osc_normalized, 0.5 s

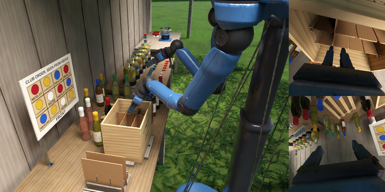R 443 -393 453, 70 -34 -63, 44 90 0, 94. L 528 -135 243, 51 -2 -86, 0 100 -3, 24. Base. Camera 200 920 922, 20 -86 -47, -98 -22 -2

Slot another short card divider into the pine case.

[0.000, 0.000, 0.000, 0.000, 0.000, 0.000, -1.00, 0.028, 0.628, 0.320, 0.021, -0.003, 0.008, 0.49, 0.000, 0.000, 0.000]
